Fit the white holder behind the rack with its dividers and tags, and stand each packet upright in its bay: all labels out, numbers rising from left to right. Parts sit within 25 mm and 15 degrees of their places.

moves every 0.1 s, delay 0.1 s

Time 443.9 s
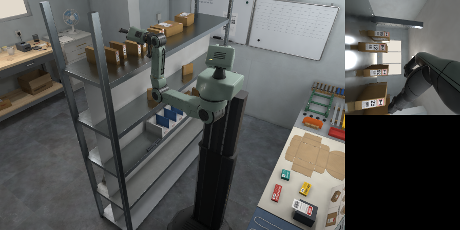C536 R435633644475544586410456497091t520485647i527550577m506640647r487545571e481702595

R476488510481506500500
R479491509482507500500
R480493509483506500500
R479495510484506500500
R480499510485506501500
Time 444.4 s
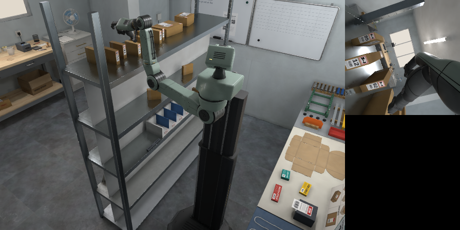C536 R422629649486574566410462523091t520485647i527550577m506640647r487545571e477678592

R482503509486506501500
R483505509486506501500
R485506508486505501500
R489509506487505500500
R493509504490504500500
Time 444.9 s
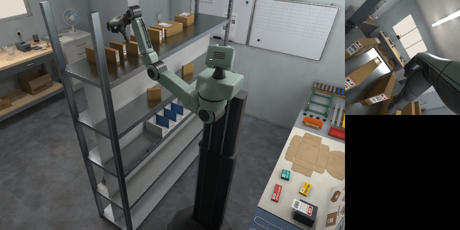C536 R413632653493590544414473543091t520485647i527550577m506640647r487545571e478660589

R497504502
hold
hold
hold
hold
